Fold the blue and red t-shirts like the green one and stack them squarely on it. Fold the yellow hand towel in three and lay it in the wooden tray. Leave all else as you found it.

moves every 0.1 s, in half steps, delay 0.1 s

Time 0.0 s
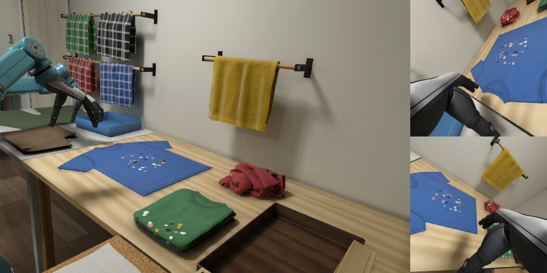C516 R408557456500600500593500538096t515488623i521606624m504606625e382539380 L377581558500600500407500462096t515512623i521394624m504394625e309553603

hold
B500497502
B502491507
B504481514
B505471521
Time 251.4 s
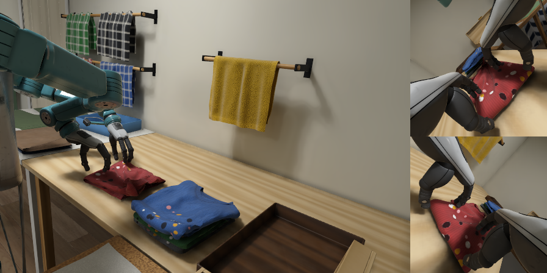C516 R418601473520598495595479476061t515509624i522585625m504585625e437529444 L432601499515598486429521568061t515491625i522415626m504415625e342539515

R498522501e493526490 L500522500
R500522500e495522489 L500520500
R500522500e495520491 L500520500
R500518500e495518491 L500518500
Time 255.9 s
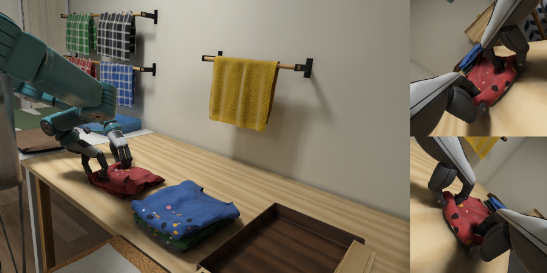C516 R418608473520598495595479475027t515528624i521569625m504571625e434537441 L432609499515598486429521568010t517461620i520438623m504433624e345543511

Lt499506502i500499501m500500501
Rt500501500i500499500m500498500 Li500499501
Rt500501500m500498500 Lt500505501i500497501m500499501
Lt500507502i500495501m500498501
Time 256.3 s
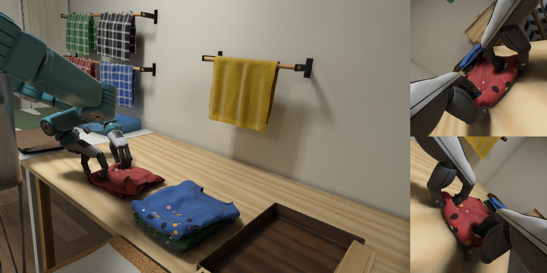C516 R418608473520598495595479475034t515523625i521571626m504571625e433537441 L432609499515598486429521568017t516467623i521437624m504433625e345543511

Lt500508501i500494500
Lm500498500
Li501496500
Li501497501
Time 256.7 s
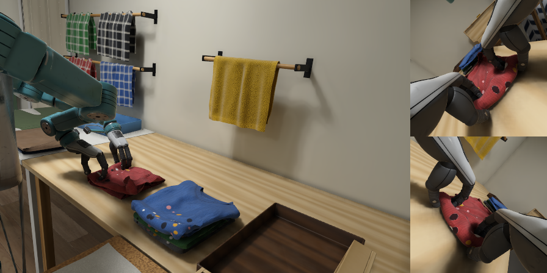C516 R418608473520598495595479475032t515523625i521570626m504570625e434537441 L432609499515598486429521568028t516475624i521432625m504431625e345543511

Lm500499500
Rt500502500i500498500
Rt500508499i500494499m500497500 Lt500494499i499504499m500502500
Rt501514497i500491498m500495499 Lt499500500i500502500m500501500
Rt501514497i500490498m500495499 Lt500497500i500503500
Rt500507498i500495499m500496499 Lt501491498i500507498m500503499
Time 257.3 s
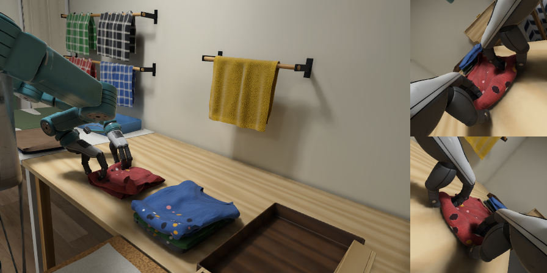C516 R418608473520598495595479475022t516530624i521565625m504568625e434537441 L432609499516598486429521568027t515473624i521431625m504431625e345543511

Rt499500500i500498500 Lt501484496i499511497m500505498
Lt502481494i499513496m500507498
Rt499498501i501500500 Lt501487496
Rt500502500i500498500m500498500 Lt501490497i500509498m500505499
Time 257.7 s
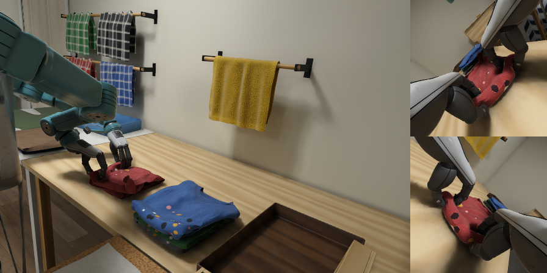C516 R418608473520598495595479475015t516534623i521562625m504565624e434537441 L432609499516598486429521568009t516461621i521439623m504435624e345543511

Rt500506499i500495499m500497500
Rt501511497i499492498m500495499 Lt501489496i500510497m500505499
Rt501516494i499489496m500494498 Li500510497m500505499
Rt501517494i499488496m500493498 Lt501487495i499511496m500505499
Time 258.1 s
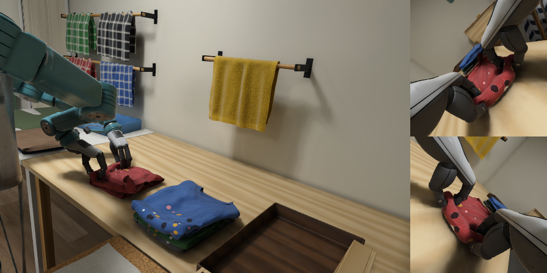C516 R418608473520598495595479475011t516536623i521560624m504563625e434537441 L432608499516598486429521568005t516460621i521440624m504438623e345543511

Rt501516494i500488496 Lm501505499
Li499512496
Rt502516494i500487496m500494498 Lt501486495m500505498
Rt502517494
Rt501517493i499487495 Li500513496
Rt501518493i499486495m501493498 Lt502485494m501506498
hold
Li499513495
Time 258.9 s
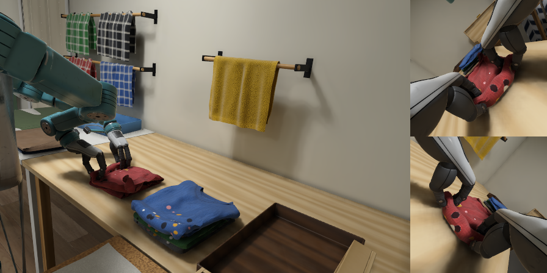C516 R418608473520598495595479475007t516538623i521559625m504560625e434537441 L432608499516598486429521568004t516460622i522441625m504440624e345543511

Rt501519493 Lt501484494m500506498
Ri500485494
Rm500493497
Li499514495m500507498
Lt501483493
Rt501520492
Li499515495
hold
Lt501482493m500507497
hold
R500496500 L500496500
R500486500 L500488500t501481492i498515494m501507497
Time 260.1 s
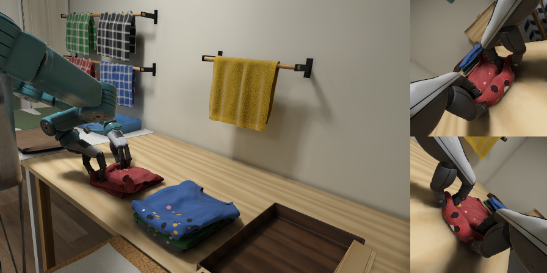C516 R418608473520598495595479475006t517538623i522559625m505560625e434537441 L432608499516598486429521568004t516461623i522442625m504442625e345543511

R502478499e509478508 L500480500
R501476498e508470512 L502474499
R502474499e508470512 L504472499m500507497
R502472499e509472510 L504470499
